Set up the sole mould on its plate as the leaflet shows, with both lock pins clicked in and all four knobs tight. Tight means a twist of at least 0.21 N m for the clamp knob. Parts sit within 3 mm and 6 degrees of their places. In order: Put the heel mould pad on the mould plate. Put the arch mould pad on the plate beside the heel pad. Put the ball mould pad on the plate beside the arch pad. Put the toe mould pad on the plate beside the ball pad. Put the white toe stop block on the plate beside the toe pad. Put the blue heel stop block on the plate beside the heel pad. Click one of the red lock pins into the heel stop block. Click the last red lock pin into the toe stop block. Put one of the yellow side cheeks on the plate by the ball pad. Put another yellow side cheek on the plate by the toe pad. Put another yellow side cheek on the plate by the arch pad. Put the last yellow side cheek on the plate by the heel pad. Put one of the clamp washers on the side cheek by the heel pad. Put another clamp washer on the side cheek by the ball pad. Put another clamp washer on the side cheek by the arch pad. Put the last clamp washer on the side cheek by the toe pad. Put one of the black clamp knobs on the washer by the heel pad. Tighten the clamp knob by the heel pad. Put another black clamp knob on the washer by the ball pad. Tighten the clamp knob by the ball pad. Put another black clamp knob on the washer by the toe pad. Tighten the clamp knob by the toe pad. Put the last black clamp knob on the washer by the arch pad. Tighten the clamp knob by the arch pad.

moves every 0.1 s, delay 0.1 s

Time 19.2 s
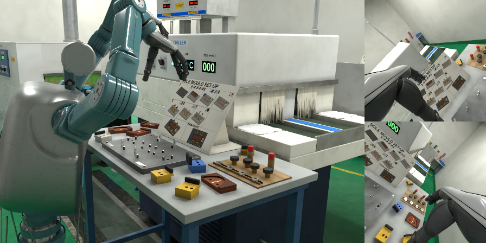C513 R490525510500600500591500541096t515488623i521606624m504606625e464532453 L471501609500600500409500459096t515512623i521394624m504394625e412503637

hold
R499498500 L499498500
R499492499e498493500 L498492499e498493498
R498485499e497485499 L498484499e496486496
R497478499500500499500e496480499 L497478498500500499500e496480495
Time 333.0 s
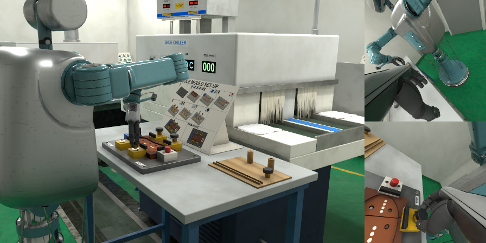C513 R459589556500600500484500401023t514528624i524567625m506567624e499522525 L376572645500600500459500591064t515493624i521413626m504414625e324529617

R501500501500561500500
R501500500500561500500t503514496i498492498m499494498e530501460
R501500500500561500500t502515496i498491498m499493498
R501500500500561500500t502516496e525492453
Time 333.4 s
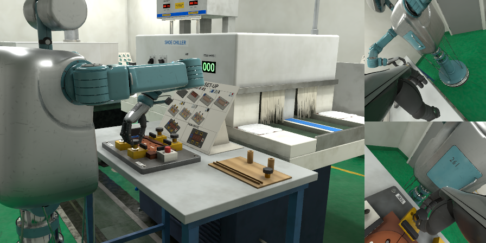C513 R460589556501600500413501451023t516529624i524568625m506567624e512523509 L377572644500600500459500591064t515493624i521413626m504414625e324529617

R501500500501561501500
R500500500501559501500e514478457
R500500500501547501500
R500500501500533501500
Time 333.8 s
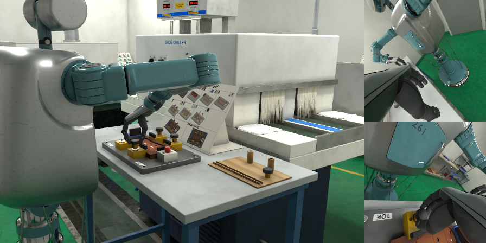C513 R460589556501600500406501534023t516529624i524568625m506567625e518515492 L377571644500600500459500591064t515493624i521413626m504414625e324529617

R500500501500526500500
R500500501500524500500e492468501
R500500501500523500500e490471505
R500500500500523500500e496486499
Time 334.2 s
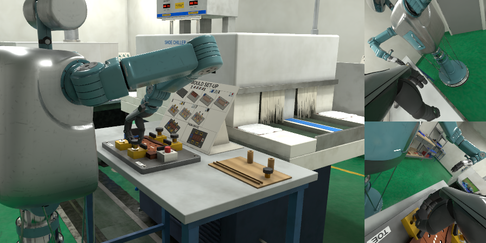C513 R460589556501600500426500567023t516528624i524567625m506566624e516504491 L376572644500600500459500591064t515493624i521413626m504414625e324529617

R499500500500523500500e505511493
R499500500500524501500t501515495m500495498e511529488 Le500501500
R500500501500524500500t502516495m500494498e511536490
R500500501500524500500t503517495e507537495
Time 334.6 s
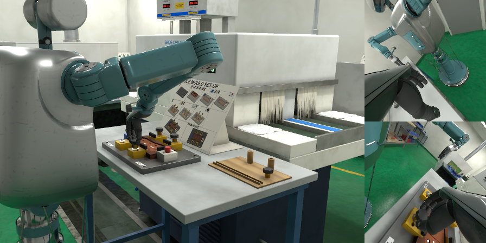C513 R460589555500600500452500588023t514528624i524567625m506567625e519513488 L377572644500600500459500591064t515493624i521413626m504414625e324530617

R500500500500532500500e504536502
R500500500500545500500
R500500501500554499500t502509498i499495499m500496499
R500500501500559499500t500501500i500499500m500499500
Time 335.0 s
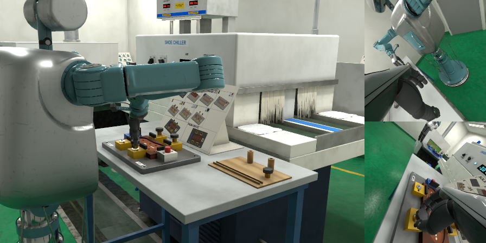C513 R460589555500600499504501600023t515528624i524567625m506566625e519525495 L376572644500600500459500591064t515493624i521413626m504414625e324530617

R500500501501550499500t500499500i500501500m500501500
R500500500500527499500t500499500i500502500m500502500
R500500500500509499500t501499500i500503500m500503500
Rt501498500i500503500m500503500
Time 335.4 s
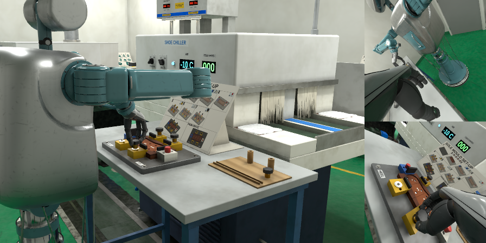C513 R460589556500600500557500582028t514525624i524568625m506568625e513530508 L376572645500600500459500591064t515493624i521413626m504414625e324530617

Rt501495500i500504500m500504500
Rt501494500m500504500
Rt501496500i500503500
R500500499499496500500e502495496
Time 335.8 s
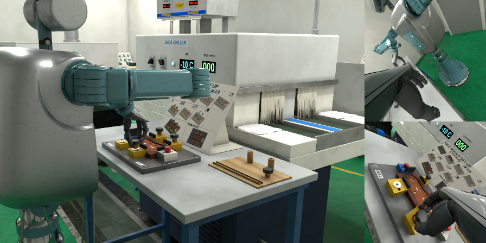C513 R459589556500600500557500582037t515520624i524572625m506572625e513531508 L376572645500600500459500591064t515493624i521413626m504414625e324530617

R501501500499475500500e513489474
R501501500499453500500
R501500499500444500500e519485446
R501499499500445501500
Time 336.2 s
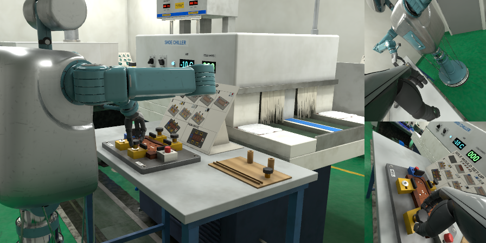C513 R460589556501600499516501599039t515520624i524574625m506573625e519525493 L376572644500600500459500591064t515493624i521413626m504414625e324530617

R500499500500452501500e506474472
R500500501501461501500
R501499502501467501500e497474499
R501499501500469501500
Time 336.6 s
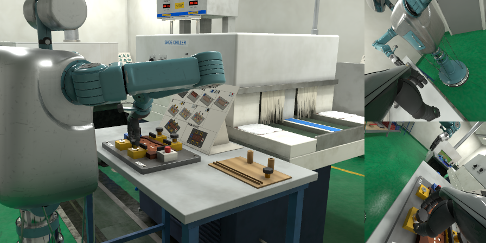C513 R460589555501600500453501588039t515520624i524574625m506573625e520515487 L376572645500600500459500591064t515493624i521413626m504414625e324530617

R501499502500470501500e499497504
R500500502500469500500
R500501500500468500500
R499500500500467500500
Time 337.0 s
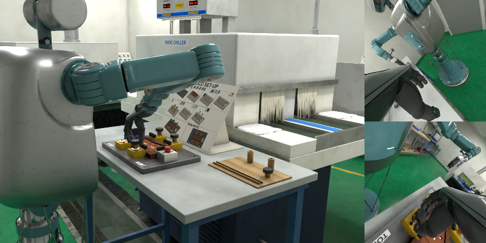C513 R460589556501600500419501559039t515520624i524574625m506573625e519517490 L376572644500600500459500591064t515493624i521413626m504414625e324530617

R499500500500457500500
R499500500500446500500
R499500501500440501500e484516544
R499500501500439500500
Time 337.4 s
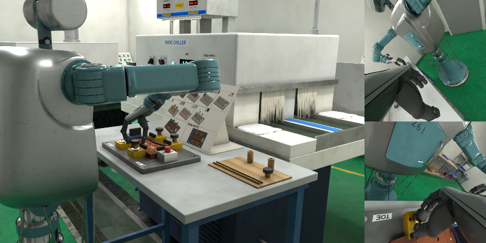C513 R460589556500600500400500496039t515520624i524574625m506573625e516526502 L377572644499600500459500591064t515493624i521413626m504414625e324530617

R499500500500438499500e473503549
R499501500500438499500
R500500500500439499500e470496540
R500501500500439498500t500503500i500498500m501499500
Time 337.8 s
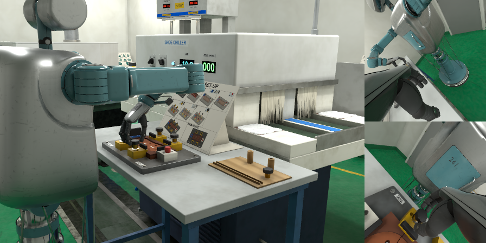C513 R459589556498600500441499419039t515520624i524574625m506573625e504528521 L376572644500600500459500591064t515493624i521413626m504414625e324530617

R500500500501438498500t500506500i500495500m501496500e473492528
R500500500500441499500
R500500500500459498500t500505500i500495500m500496500e485489513
R500501500500480499500t500504500i500495500m500496500
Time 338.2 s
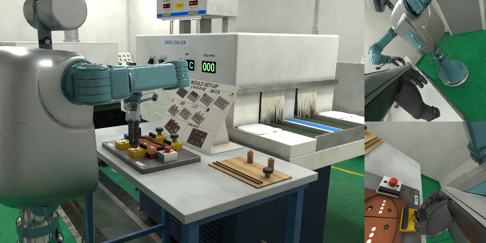C513 R459589556499600499521500402030t515525624i524569625m507570625e494525529 L376572644500600500459500591064t515493624i521413626m504414625e324530617

R501500500501495499500t500504500i499500500m500496500e497490502
R501500501501506499500t500499500i500499500m500499500e499491500
R501500501500526500500t500506498i499496499m500499499
R501501501500547500500t502513496i499492498m499495498e516504486
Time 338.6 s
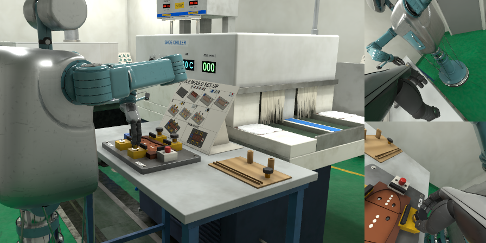C513 R459589556500600500523500403027t515526625i524569626m507568625e495522529 L376572644500600500459500591064t515493624i521413626m504414625e324529617

R501501501500559500500t501513497
R501500501500561500500t502512497i499492498m499494498
R501500500500561501500t502514496m500494498
R501500500500561501500t502515496i499490498m500493498e531502458
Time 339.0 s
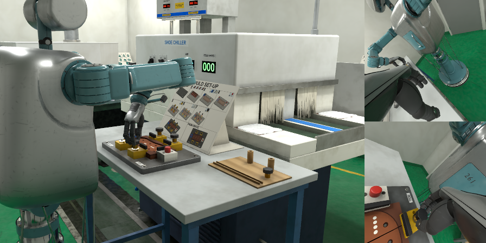C513 R459589556500600500443500418024t515528624i524568625m506567625e506526518 L376572644500600500459500591064t515493624i521413626m504414625e324530617

R501500500500561500500t502516495i499490497
R501500500500561500500t502517495i498489497m500492497e525493453
R501500500500561500500
R501500500501560500500e514479457
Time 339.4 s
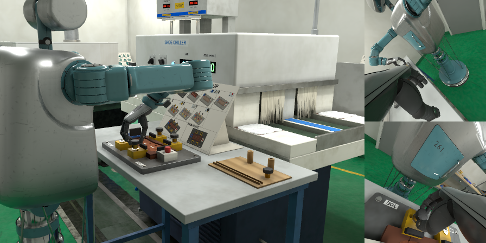C513 R460589556501600500400501493023t515529624i524567625m506567624e517523499 L376572644500600500459500591064t515493624i521413626m504414625e324530617

R500500500501548501500
R500500500501535501500
R500500501500529500500
R500500501500527500500
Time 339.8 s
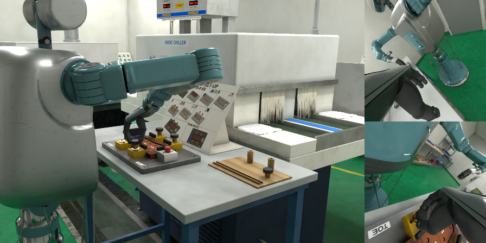C513 R460589556500600500417500555023t515528624i524567625m506566624e519513490 L376572644500600500459500591064t515493624i521413626m504414625e324529617

R500500500500527500500e498485497
R499500500500527500500e503506493 Le500502500
R499500500500528500500e508527489
R500500500500529500500e507537492
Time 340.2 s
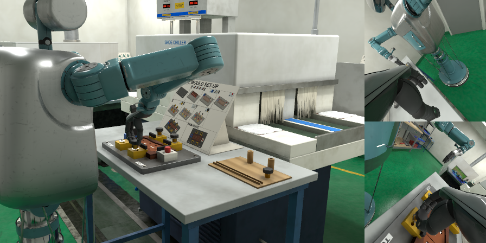C513 R460589556501600500444501583023t514528624i524567625m506566624e520514487 L376572644500600500459500591064t515493624i521413626m504414625e324530617

R500501500500532500500e505541497
R500501500500541500500
R500500500500551500500t503515496i499492498m500494498
R500500501500558500500t501506499i500497500m500498500
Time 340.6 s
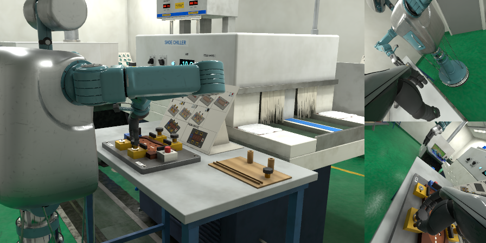C513 R460589555500600499494501600023t514528624i524567625m506566624e520528491 L377572644500600500459500591064t515493624i521413626m504414625e324530617

R500500501500558499500t500499500i500501500m500501500
R500500500500539499500t500499500m500501500
R500500500500516499500t501499500i500502500m500502500
Rt501499500i500503500m500503500
